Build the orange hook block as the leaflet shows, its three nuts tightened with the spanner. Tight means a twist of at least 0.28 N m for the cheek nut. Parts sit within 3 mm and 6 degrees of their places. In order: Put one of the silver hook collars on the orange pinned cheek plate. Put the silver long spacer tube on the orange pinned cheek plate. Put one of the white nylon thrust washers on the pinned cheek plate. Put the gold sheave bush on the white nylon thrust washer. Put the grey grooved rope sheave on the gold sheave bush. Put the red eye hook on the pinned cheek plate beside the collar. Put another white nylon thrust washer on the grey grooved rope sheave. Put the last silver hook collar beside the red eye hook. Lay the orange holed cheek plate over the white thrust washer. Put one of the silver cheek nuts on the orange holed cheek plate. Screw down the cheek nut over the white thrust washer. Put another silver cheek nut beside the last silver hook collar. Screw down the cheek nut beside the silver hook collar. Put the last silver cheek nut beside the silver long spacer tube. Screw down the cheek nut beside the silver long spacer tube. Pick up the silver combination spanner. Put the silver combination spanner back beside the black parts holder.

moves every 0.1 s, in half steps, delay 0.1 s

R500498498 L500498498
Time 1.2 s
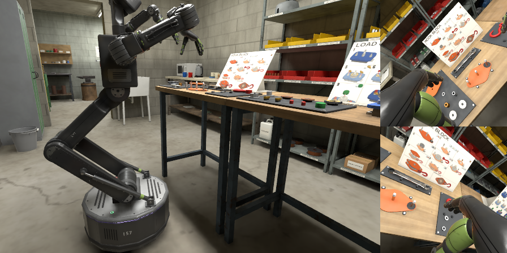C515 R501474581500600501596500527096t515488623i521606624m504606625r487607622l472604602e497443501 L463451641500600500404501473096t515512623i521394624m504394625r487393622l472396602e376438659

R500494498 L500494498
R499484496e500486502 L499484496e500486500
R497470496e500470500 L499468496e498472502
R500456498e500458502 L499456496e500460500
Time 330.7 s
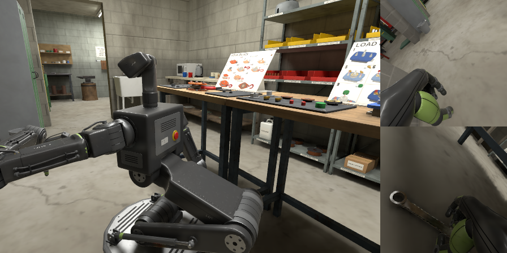C515 R512745572500600500524500597022t516521606i517573607m506544574r490540566l479539559e511629515 L343607456500600501562501422015t515474625i515433625m507456574r490459566l479461560e377560364

R502510500t500499500i500499500m499500500r500500501l500500501
R500512498t500500501i500501501m500500501r500500501l500500501
R500512500
R500512500
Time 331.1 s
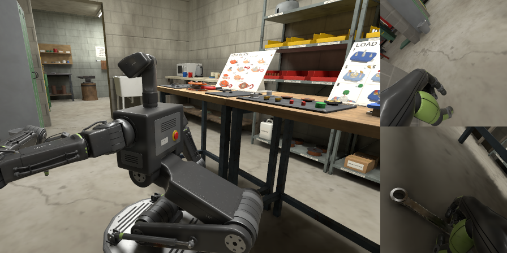C515 R512747572500600500524500597021t516521606i517572607m506543574r490540566l479539560e510629519 L343607456500600501562501422015t515474625i515433625m507456574r490459566l479461560e377560364

R500512500
R500512498
R502508500
R500498500
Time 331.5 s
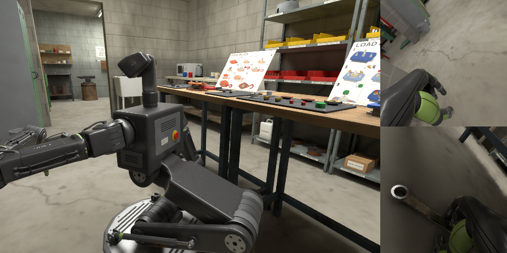C515 R513749572500600501523499597021t516521606i517572607m506543574r490540566l479539560e507630524 L343607456500600501562501422015t515474625i515433625m507456574r490459566l479461560e377560364

hold
hold
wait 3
R500500500t501505500i500495500
hold
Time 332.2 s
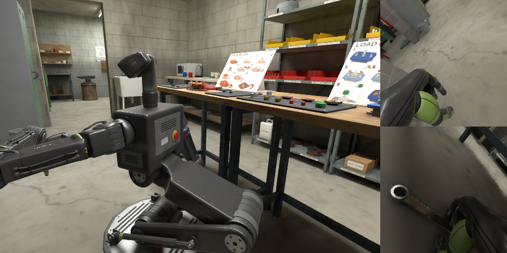C515 R513749572500600501524500597021t516521607i517572608m506543574r490540566l479539560e507630524 L343607456500600501562500422015t515474625i515433625m507456574r490459566l479461560e377560364

hold
Rt500502499i500495500
Ri501495500
Rt500502500i501495500
Rt500503500i500501500
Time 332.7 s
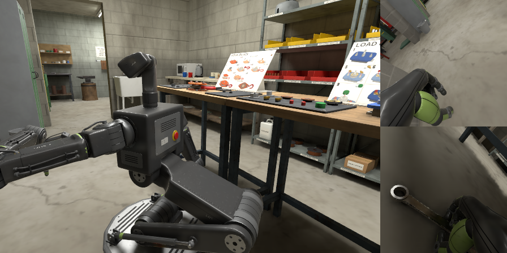C515 R513749572500600501524499597013t517527606i517566608m506543574r490540566l479539560e507630524 L343607456500600501562501422015t515474625i515433625m507456574r490459566l479461560e377560364

Rt500504500
Ri499502500
Rt501503500
Rt501503500
Rt500503500
Rt500499499i500498499
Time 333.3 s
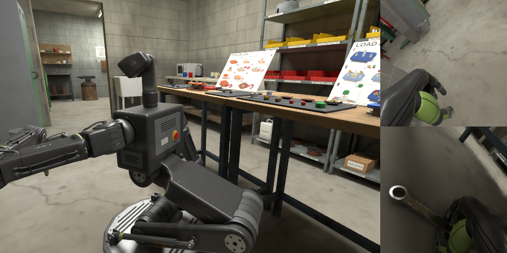C515 R513749572500600500524500597008t518531606i517566608m506543574r490540566l479539560e507630524 L343607456500600501562500422015t515474625i515433625m507456574r490459566l479461560e377560364

Rt500502498i501495498m500500498r500500498l500500498
Rt501506497i502492497m500500497r500500497l501500497
R500500500t501507497i502492497m500500497
Rt501508497i501492497m500500497r500500497l501501497
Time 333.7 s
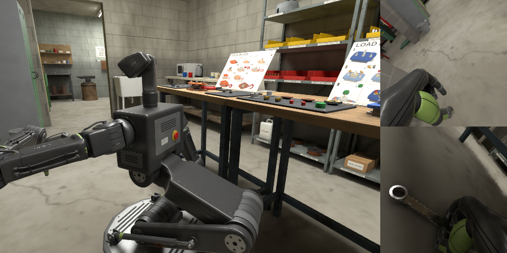C515 R513749572500600500524500597005t518533605i518563607m506543572r490540564l479539558e507630524 L343607456500600501562500422015t515474625i515433625m507456574r490459566l479461560e377560364

R500502500m500500497r500500497
Rm500500497l500500498
R500500500m500500497r500500497l500500498
Rm500500497l500500498
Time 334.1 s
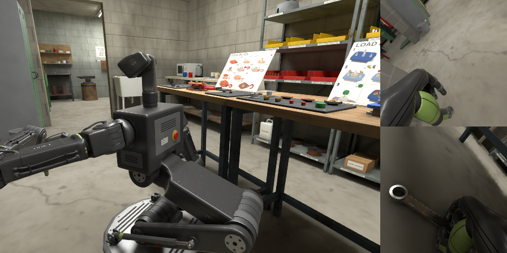C515 R513749572500600501523499597005t518533605i518563607m506543568r490540561l479540555e507630525 L343607456500600501562501422015t515474625i515433625m507456574r490459566l479461560e377560364

hold
Rm500500497r500501498l500501498
hold
hold
R500496500m500501498r499501498l500501499
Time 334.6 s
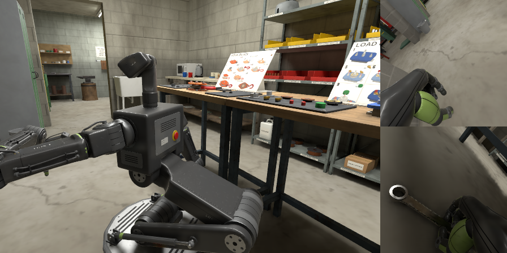C515 R513749572500600501523500597005t518533605i518563607m506544564r490541558l479541552e507630525 L343607456500600501562501422015t515474625i515433625m507456574r490459566l479461560e377560364

R500492500
R500488500t501508497i502491497
R500482502r500502499
R500480500
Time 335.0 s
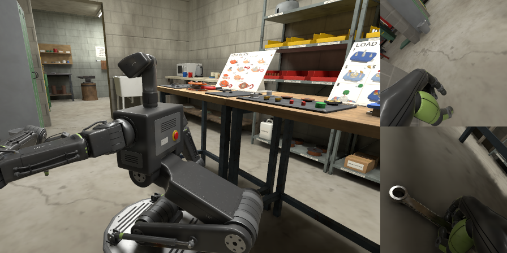C515 R513748572500600500524500597005t518533606i518563607m506545563r490542556l478542551e509630522 L343607456500600501562500422015t515474625i515433625m507456574r490459566l479461560e377560364

R500480500t501507497i501493497r500501500
R502480502t501509496m500500501e517490477
R500480502e518490483
R500486500t501511494i501493497e512494488
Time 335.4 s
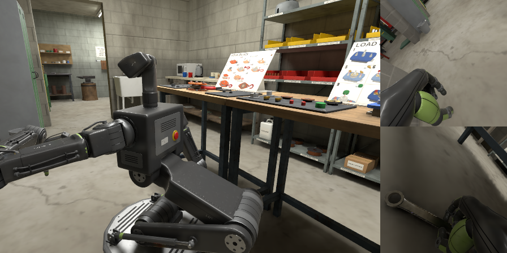C515 R513744572500600500524500597005t518532607i519561607m506545563r490543556l478542551e512628516 L343607456500600501562500422015t515474625i515433625m507456574r490459566l479461560e377560364

hold
hold
hold
hold
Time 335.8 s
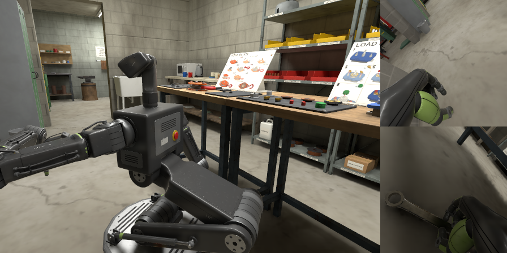C515 R513743572500600500524500597005t518533607i519561607m506545563r490543556l478542551e513627514 L343607456500600501562500422015t515474625i515433625m507456574r490459566l479461560e377560364

hold
hold
hold
hold
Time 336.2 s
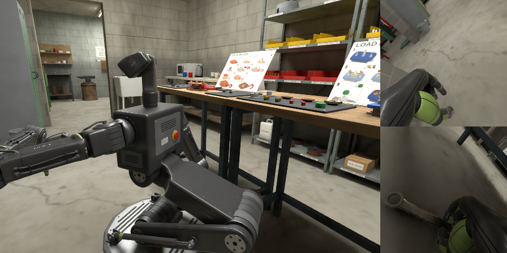C515 R513743572500600500524500597005t517533607i519561607m506545563r490543556l478542551e513627514 L343607456500600501562500422015t515474625i515433625m507456574r490459566l479461560e377560364

hold
Rt502512493m500501499
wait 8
R491490505500498500500e510494499
R478480513500494500500i500493498e520490501
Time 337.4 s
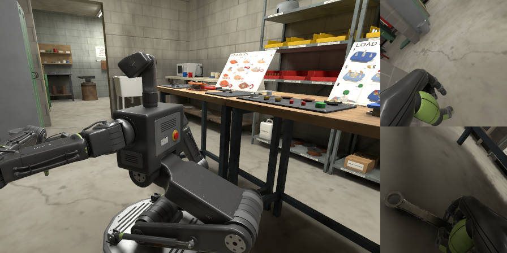C515 R513743572500600500524500597005t517533607i519561607m506546563r490543556l478542551e513627514 L343607456500600501562500422015t515474625i515433625m507456574r490459566l479461560e377560364

R451470525502488500500e523488505
R424468533500484500500e518492513
R404472536500480500500e508498525
R402480535500480500500
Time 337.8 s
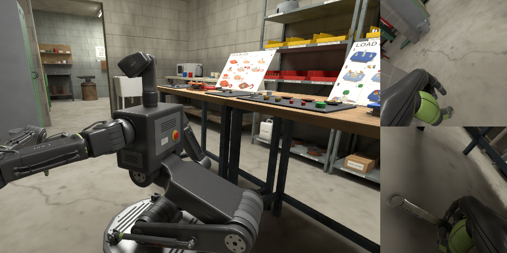C515 R500737578500600500514500599005t517533607i518561608m506546563r490543556l478542551e517625515 L343607456500600501562500422015t515474625i515433625m507456574r490459566l479461560e377560364

R402486535500480500500
R400488533498480500500
R399488531498480500500
R399488529500480500500
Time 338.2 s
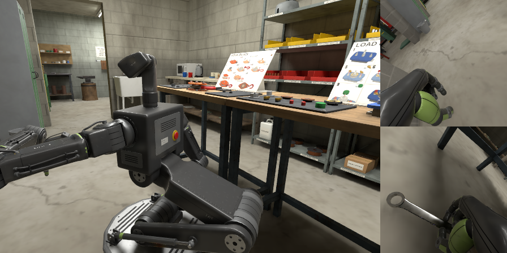C515 R479734585500600500499500600005t517533607i518561608m506546563r490543556l478542551e514627523 L343607456500600501562500422015t515474625i515433625m507456574r490459566l479461560e377560364

R396486523500480502500e467512539
R397482517500482502500e467510537
R396480509500480500500e466510531
R397476503500480500500e463510526
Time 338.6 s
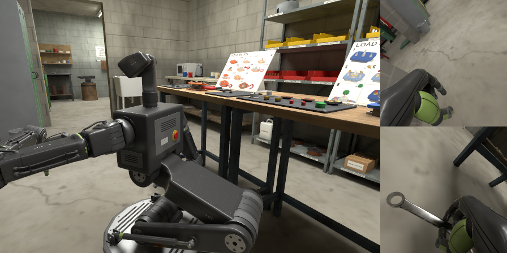C515 R457731589500600500485500599005t517533607i518561608m506546563r490543556l478542551e507630531 L343607456500600501562500422015t515474625i515433625m507456574r490459566l479461560e377560364

R398474495500480500500t503512492i501494498e465508521
R399472489500480500500
R400470480498480500500
R401468476498482500500
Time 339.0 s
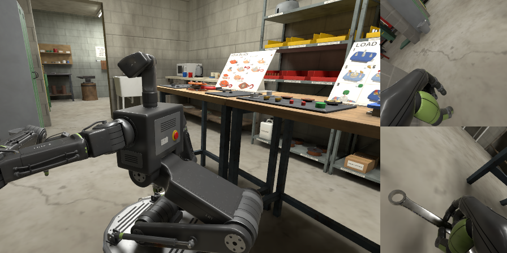C515 R435725588500600500470500595006t519533607i518562608m506546563r490543556l478542551e499631535 L343607456500600501562500422015t515474625i515433625m507456574r490459566l479461560e377560364

R403466472500482500500
R406464467500480500500
R406462465500480500500
R406462467500480502500
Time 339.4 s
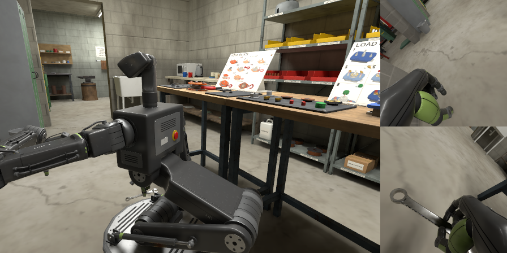C515 R414718581500600500456500590006t519533607i518562608m506546563r490543556l478542551e491633537 L343607456500600501562500422015t515474625i515433625m507456574r490459566l479461560e377560364

R410458467498480502500
R416452464498482500500e461502512
R418442464500482500500
R424436463500480500500
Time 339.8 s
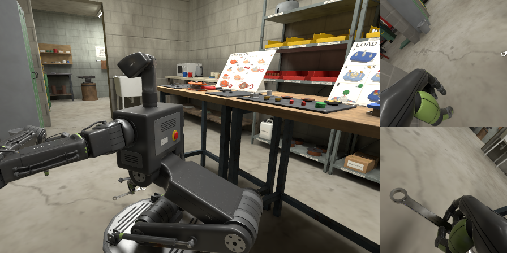C515 R395708573500600500444500583006t519533607i518562608m506546563r490543556l478542551e482634538 L343607456500600501562500422015t515474625i515433625m507456574r490459566l479461560e377560364

R430430464500480500500
R436424463500480500500
R444418462498480500500
R450414461498480500500
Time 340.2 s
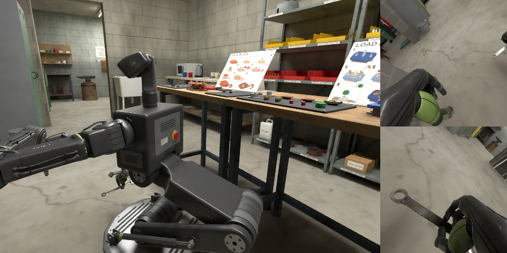C515 R381693565500600500432500574006t519533607i518562608m506546563r490543556l478542551e475634539 L342607456500600501562500422015t515474625i515433625m507456574r490459566l479461560e377560364

R458410464500480500500
R462408463500480500500t500511493i501491496e472492516
R464406465498482500500e468492517
R466406465498482500500e462490514
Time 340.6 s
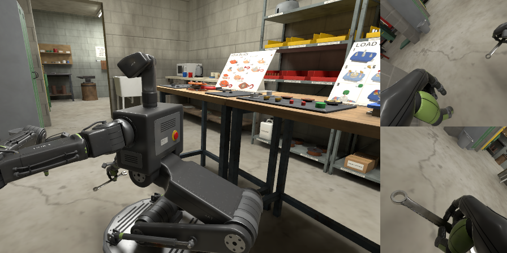C515 R372674557500600501422500563006t519533606i518563609m506546563r490543556l478542551e470632541 L342607456500600501562500422015t515474625i515433625m507456574r490459566l479461560e377560364

R469406466500480500500
R469402468500480500500
R472402472498480500500e450478532
R476400473498480500500e448470544
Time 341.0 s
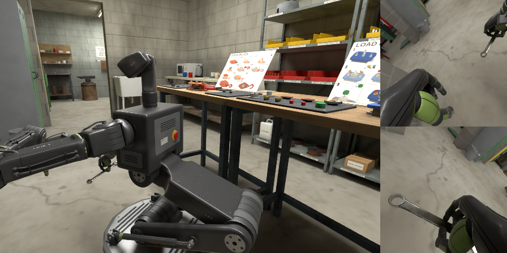C515 R365653549500600500414500551006t518534606i518563609m506546563r490543556l478542551e461630544 L342607456500600501562500422015t515474625i515433625m507456574r490459566l479461560e377560364

R481398479500482500500e445468536
R483396482500482500500
R486396486500480500500
R490398489498480498500
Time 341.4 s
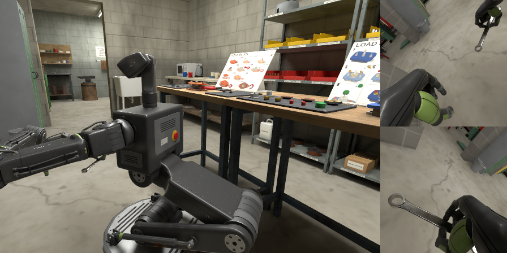C515 R361632545499600501407499538006t518534606i518563609m506546563r490543556l478542551e450624551 L342608456500600501562500422015t515474625i515433625m507456574r490459566l479461560e377560364

R493404491498482498500e448454534
R495420495500486500500e459452538
R498440498500490500500t501511495i502490495
R500460498498492500500
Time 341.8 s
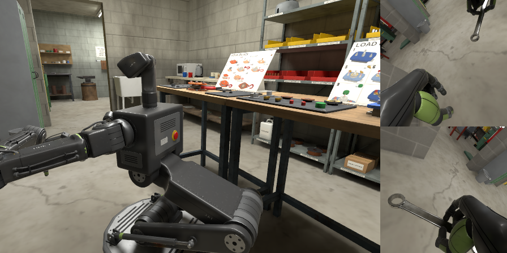C515 R360613543500600501403500526006t518534606i518563609m506546563r490543556l478542551e439615557 L342607456500600501562500422015t515474625i515433625m507456574r490459566l479461560e377560364

R500478500
R502492502500500500500
hold
R500498500
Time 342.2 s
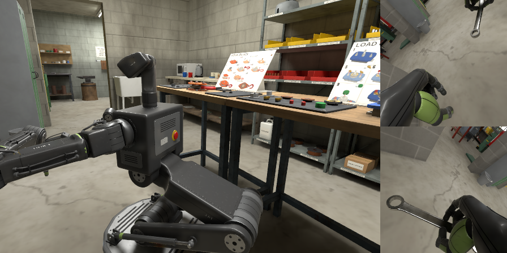C515 R360609543500600500403500524005t517534606i518563609m506546563r490543556l478542551e436612558 L342608456500600501562500422015t515474625i515433625m507456574r490459566l479461560e377560364

hold
R500494502 L500494500
R500488502e500490502 L502488500e500490500
R502482502e500482500 L502482502e500482500
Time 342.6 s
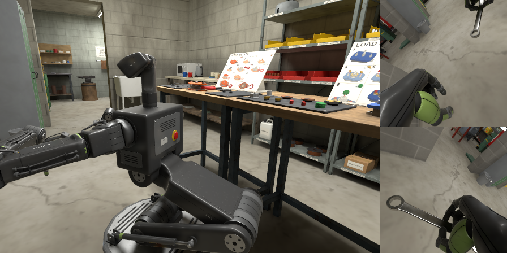C515 R360609543500600500403500524005t517534606i518563609m506546563r490543556l478542551e436612558 L342607456500600501562500422015t515474625i515433625m507456574r490459566l479461560e377560364

R502476500e500476500 L502476502e500476500
R502470500e500470500 L500470502e500472500
R500462502e500464500 L500462500e500466500
R500456502e498458500 L500458502e500460500
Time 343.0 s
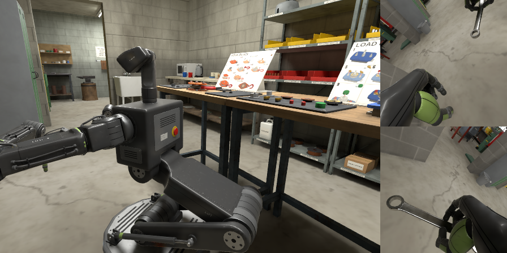C515 R360604542500600500403500524005t517534606i518563609m506546563r490543556l478542551e436607558 L342601456500600501562500422015t515474625i515433625m507456574r490459566l479461560e377555364

R502452500e496456501 L502452502e500458500
R502446500e492454501 L502446502e500456500
R502452502e496456499 L502452500e500460500
R500456502e500458498 L502456500e500460500
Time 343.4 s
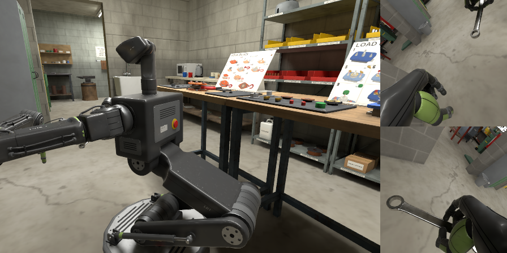C515 R360593542500600500403500524005t517534606i518563609m506546563r490543556l478542551e435598559 L342591456500600501562501422015t515474625i515433625m507456574r490459566l479461560e377546364

R500454502e500456500 L500454500e500456500
R502454500e498456500 L500454502e500456500
R502456502e500458500 L502456502e500458500
R502456502e500458500 L502456502e500458500
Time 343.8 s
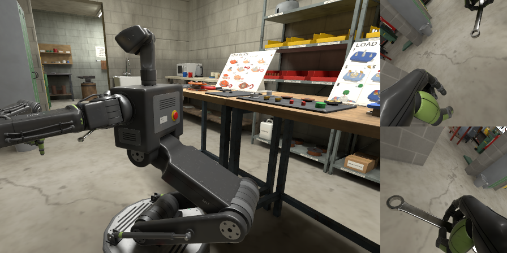C515 R360584542500600500403500524005t517534606i518563609m506546563r490543556l478542551e435589558 L342582456500600501562500422015t515474625i515433625m507456574r490459566l479461560e377537364

R502454502e498456500 L502454502e500458500
R502456500e498458500 L502456502e500458500
R502458500e500460500 L502458502e500460500
R502460502e500460500 L500460500e500460500
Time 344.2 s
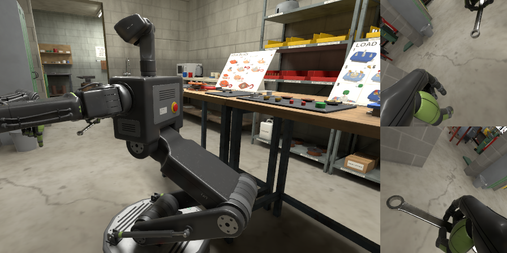C515 R360575542500600500403500524005t517534606i518563609m506546563r490543556l478542551e435580558 L342573456500600501562500422015t515474625i515433625m507456574r490459566l479461560e377528364

R502458502e500460500 L500460500e500462500
R500458502e500460500 L502458502e500460500
R500458500e500458500 L502458502e500460500
R502454500e498456500 L502454502e500458500
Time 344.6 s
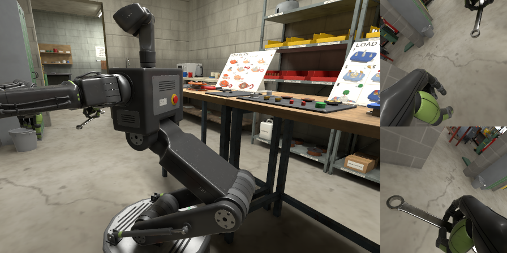C515 R360567543500600500403500524005t517534606i518563609m506546563r490543556l478542551e435571558 L342565456500600501562500422015t515474625i515433625m507456574r490459566l479461560e377520364

R502454502e498458500 L502456500e500458500
R502456502e498460500 L502456500e500460500
R502462502t503510495i502490495e502462500 L502462502e500462500
R502458500e500458500 L502458502e500460500
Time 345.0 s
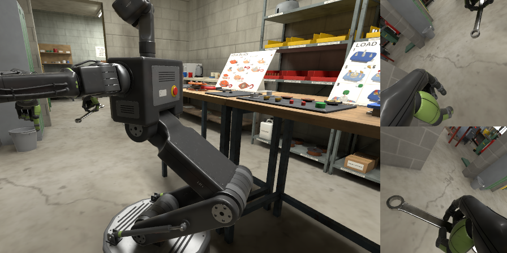C515 R360558542500600500403500524005t517534607i518563609m506546563r490543556l478542551e435562559 L342556456500600501562500422015t515474625i515433625m507456574r490459566l479461560e377511364

R502456502e500458500 L502456502e500458500
R502456502e500458500 L502456500e500458500
R504454501e498458500 L502454500e500458500
R502458500e500460500 L502458502e500460500
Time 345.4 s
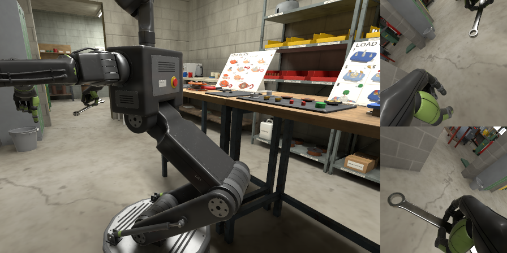C515 R360549543500600500403500524006t519533607i518562608m506546563r490543556l478542551e435554559 L342547456500600501562500422015t515474625i515433625m507456574r490459566l479461560e377502364

R502458500e500460500 L504458501e500460500
R502458502e500460500 L504458501e500460500
R504454501e498458500 L502456500e500460500
R504458501t501512493i501493497e500460500 L502458502e500462500
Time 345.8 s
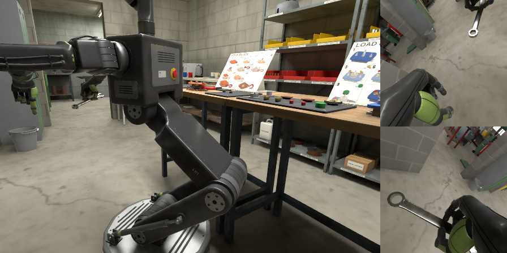C515 R360540543500600500403500524005t519533608i519561607m506546563r490543556l478542551e435545559 L342538456500600501562500422015t515474625i515433625m507456574r490459566l479461560e377493364

R502458502e500460498 L502458502e500460500
R502458502e500458498 L502458502e500460500
R502452500e498456500 L502454500e500456500
R502454500e498456500 L502456500e500458500
